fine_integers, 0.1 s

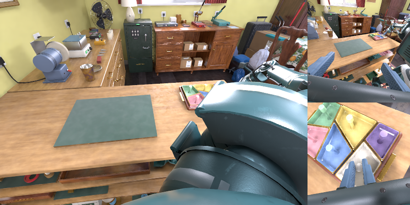R 125 -796 56, 55 -3 -83, -5 -100 0, 17. L 356 287 364, 19 -94 -28, -98 -16 -13, 110. Base. Head -52 40. Camera 81 -67 492, 47 -61 -64, -79 -61 0
12462,-79643,5599,29942,-708,9033,1727,35593,28721,36438,15192,-14167,12680,11000,0,0,0,-9146,6968

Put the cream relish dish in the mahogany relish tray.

12463,-79642,5399,29931,-686,9023,3627,35597,28687,36440,15194,-14169,12678,11000,2,-1,-1,-9124,6961
